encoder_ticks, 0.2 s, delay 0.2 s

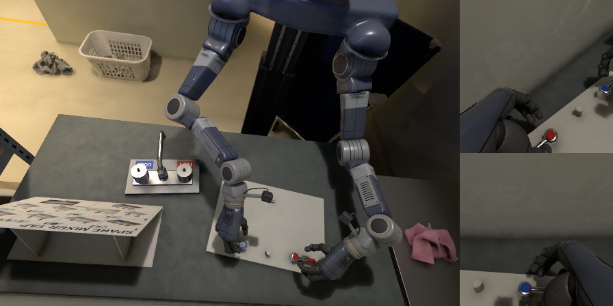R joints 15 54 -68 72 24 -58 77, 636 15 68, 11 44 -89, 97 -25 0, 39, tips 15 20 124, 23 74 125, 6 74 125, -10 40 66, -21 39 60. L joints 30 48 -26 57 56 -74 -14, 635 220 76, -12 -45 -89, -97 25 0, 39, tips 15 -20 124, 24 -73 125, 6 -74 125, -10 -40 66, -21 -39 59. Torso joints 629. Base. Camera 805 -75 828, -52 -2 -85, -24 96 12
2221,2659,1271,2863,2316,1393,2927,39,15,20,124,23,74,125,6,74,125,-10,40,66,-21,39,60,2384,2598,1751,2697,2681,1204,1889,39,15,-20,124,24,-73,125,6,-74,125,-10,-40,66,-21,-39,59,629,0,0,2048

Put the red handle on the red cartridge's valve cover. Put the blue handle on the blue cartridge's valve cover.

2221,2659,1271,2864,2316,1393,2927,39,15,20,124,23,73,126,7,73,125,-10,40,66,-21,39,60,2382,2590,1751,2690,2678,1216,1880,39,15,-19,124,24,-74,125,6,-74,125,-10,-40,66,-21,-39,59,629,0,0,2048
